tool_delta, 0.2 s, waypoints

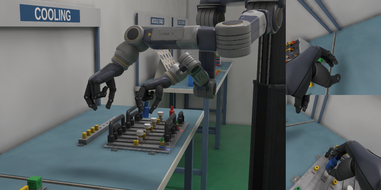R 14 297 1374, -25 94 -24, -97 -24 4, 17, tips 14 31 124, 24 63 125, 6 64 125, -10 42 56, -22 42 51. L -130 243 1178, 0 100 0, 97 0 24, 26, tips 15 -26 124, 24 -67 126, 7 -68 126, -9 -40 65, -22 -38 59. Base. Camera 440, 0 18 98, 100 0 0

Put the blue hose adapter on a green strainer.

R531463515503503488485t503517495i499492498m501494498r500500501l500500500 L500500500500500500501t500499500m500500500r500500500l500500500 B500500500
